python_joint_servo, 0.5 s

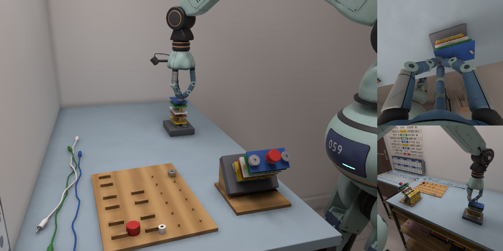R joints 45 47 78 4 52 89, 423 -431 146, 0 0 -100, -72 -69 0, 7, tips 0 -12 146, 9 7 146, -9 6 146. Torso joints 320. Base. Camera 708 654 405, -26 -91 -32, -96 28 0
arm.servo_j([0.791, 0.826, 1.355, 0.065, 0.908, 1.547])
arm.gripper.move(0.007)
arm.move_thumb(0.000, -0.012, 0.146)
arm.move_index(0.009, 0.007, 0.146)
arm.move_middle(-0.009, 0.006, 0.146)
torso.move(0.320)
base.move(0.000, 0.000, 0.000)

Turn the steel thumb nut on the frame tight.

arm.servo_j([0.789, 0.833, 1.351, 0.066, 0.909, 2.655])
arm.gripper.move(0.000)
arm.move_thumb(0.000, -0.007, 0.144)
arm.move_index(0.003, 0.002, 0.142)
arm.move_middle(-0.002, 0.001, 0.142)
